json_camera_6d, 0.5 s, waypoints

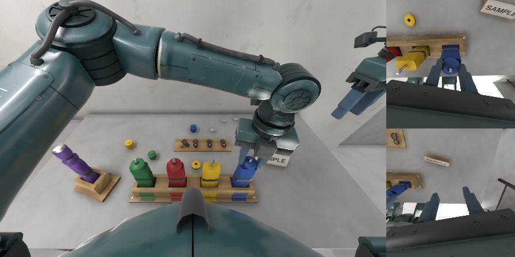R 379 -42 340, 0 71 71, 97 -18 18, 50. L 150 85 366, 0 71 70, 97 18 -18, 34. Base. Head 0 45. Camera 502, 0 -71 -71
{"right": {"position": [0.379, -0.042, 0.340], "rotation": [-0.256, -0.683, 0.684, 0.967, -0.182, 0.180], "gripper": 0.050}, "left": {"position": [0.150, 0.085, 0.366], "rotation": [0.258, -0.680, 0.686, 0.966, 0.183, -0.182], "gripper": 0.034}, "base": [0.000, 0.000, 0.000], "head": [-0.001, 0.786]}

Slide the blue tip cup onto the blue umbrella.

{"right": {"position": [0.379, -0.042, 0.340], "rotation": [-0.256, -0.683, 0.684, 0.967, -0.182, 0.180], "gripper": 0.050}, "left": {"position": [0.151, 0.091, 0.372], "rotation": [0.258, -0.681, 0.686, 0.966, 0.183, -0.182], "gripper": 0.000}, "base": [0.000, 0.000, 0.000], "head": [-0.002, 0.786]}
